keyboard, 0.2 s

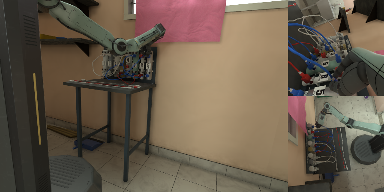R 14 -85 1337, 13 79 59, -82 -25 51, 0, tips 20 42 148, 21 70 150, 8 54 76, -14 51 68. Base. Camera 887, 1 20 98, 100 -5 0

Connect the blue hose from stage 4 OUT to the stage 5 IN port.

> d2 w4 x1
